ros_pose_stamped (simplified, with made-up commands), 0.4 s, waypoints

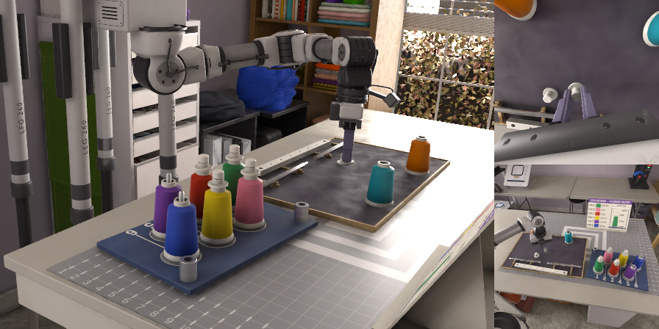R 707 107 52, 0 0 -100, 43 -90 1, 17. Base. Camera 1244 -1022 436, -55 77 -32, 81 59 4
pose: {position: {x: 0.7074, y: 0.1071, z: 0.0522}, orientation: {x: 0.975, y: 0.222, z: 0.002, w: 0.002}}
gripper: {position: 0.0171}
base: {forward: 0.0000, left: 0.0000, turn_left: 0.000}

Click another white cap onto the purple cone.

pose: {position: {x: 0.6990, y: 0.0484, z: 0.1234}, orientation: {x: 0.975, y: 0.222, z: 0.001, w: 0.002}}
gripper: {position: 0.0000}
